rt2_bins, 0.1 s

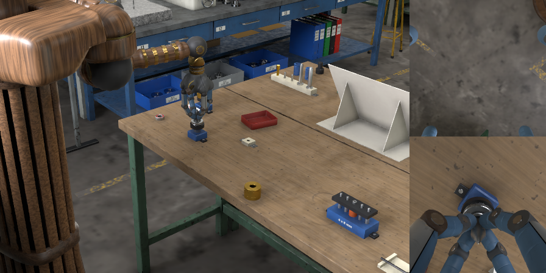R 703 -82 107, 0 0 -100, 43 90 0, 12, tips 0 -16 179, 17 0 179, 0 16 179, -15 0 178. L 445 578 291, 15 -1 -99, -39 -92 -5, 195, tips 0 110 179, 110 0 179, 0 -110 179, -110 0 179. Base. Camera -985 -1338 1094, 72 52 -46, 58 -81 0

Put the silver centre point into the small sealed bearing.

0 128 128 129 128 128 128 253 128 119 134 140 127 135 128 140 135 118 128 134 128 128 128 128 128 128 0 128 128 128 128 128 128 128 128 128 128 128 128 128 128 128
